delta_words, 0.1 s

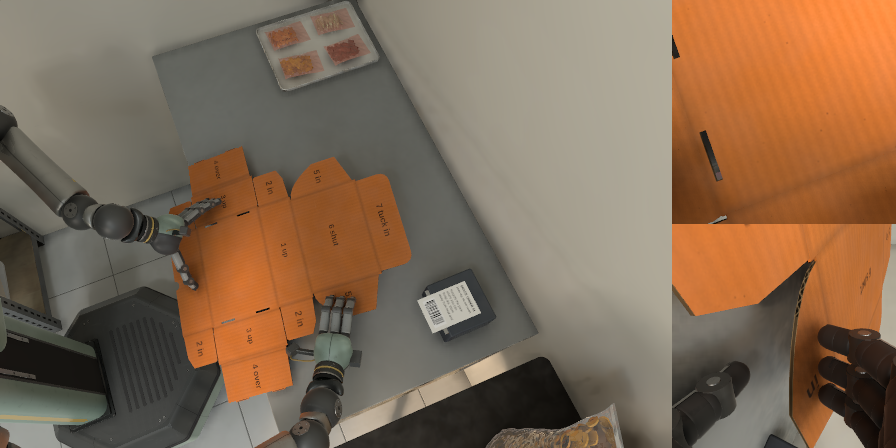R 13 1120 245, 18 45 87, -8 -88 47, 46, tips 0 -33 145, 23 31 146, 0 31 146, -23 31 146. L -308 1169 421, 66 75 6, -15 21 -97, 126, tips 0 103 125, 23 -102 129, 0 -102 129, -23 -104 128. Base. Camera 1929, 0 93 37, 100 0 0

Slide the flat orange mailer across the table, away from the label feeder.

R left 2 down 1 away 25 ccw 1 open 1t500500500i500499500m500499500r500500500 L down 2 away 1 tipaway 0t500499501i500500500m500500500r500501501
